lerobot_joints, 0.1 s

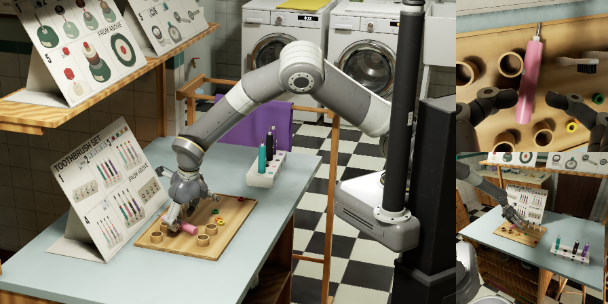R joints -81 48 -36 99 9 38 94, 475 445 891, 29 -5 -96, 43 -88 18, 35, tips 0 -30 158, 30 125 157, 0 28 160, -30 125 157. Torso joints 788. Camera -1172 1296 1867, 79 -48 -38, -52 -86 0
{"j1.pos": -80.5, "j2.pos": 48.2, "j3.pos": -35.8, "j4.pos": 98.7, "j5.pos": 9.0, "j6.pos": 38.5, "j7.pos": 93.9, "grip.pos": 23, "thumb_x.pos": 0.0, "thumb_y.pos": -30.4, "thumb_z.pos": 158.1, "index_x.pos": 30.3, "index_y.pos": 125.1, "index_z.pos": 156.7, "middle_x.pos": 0.0, "middle_y.pos": 27.9, "middle_z.pos": 159.8, "ring_x.pos": -30.3, "ring_y.pos": 124.9, "ring_z.pos": 156.9, "t1.pos": 787.8}

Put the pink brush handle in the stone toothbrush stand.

{"j1.pos": -79.9, "j2.pos": 49.6, "j3.pos": -35.0, "j4.pos": 98.6, "j5.pos": 10.2, "j6.pos": 36.8, "j7.pos": 94.1, "grip.pos": 23, "thumb_x.pos": 0.0, "thumb_y.pos": -30.2, "thumb_z.pos": 158.4, "index_x.pos": 30.3, "index_y.pos": 125.1, "index_z.pos": 156.8, "middle_x.pos": 0.0, "middle_y.pos": 28.2, "middle_z.pos": 159.9, "ring_x.pos": -30.3, "ring_y.pos": 124.2, "ring_z.pos": 157.2, "t1.pos": 787.9}
